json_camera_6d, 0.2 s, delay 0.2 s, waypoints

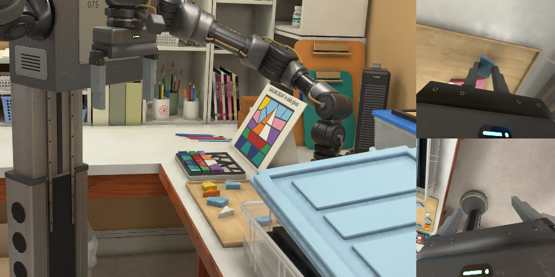R -144 -71 1054, -5 97 25, -59 18 -79, 110. L 326 189 1764, -5 97 25, 20 26 -95, 30. Base. Camera 673, 5 -97 -25
{"right": {"position": [-0.144, -0.071, 1.054], "rotation": [0.807, 0.188, -0.560, -0.589, 0.178, -0.788], "gripper": 0.110}, "left": {"position": [0.326, 0.189, 1.764], "rotation": [0.978, -0.006, 0.208, 0.203, 0.256, -0.945], "gripper": 0.030}, "base": [0.000, 0.000, 0.000]}

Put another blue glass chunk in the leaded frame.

{"right": {"position": [-0.144, -0.071, 1.055], "rotation": [0.807, 0.187, -0.561, -0.589, 0.178, -0.788], "gripper": 0.110}, "left": {"position": [0.284, 0.148, 1.832], "rotation": [0.862, -0.092, 0.498, 0.504, 0.242, -0.829], "gripper": 0.000}, "base": [0.000, 0.000, 0.001]}
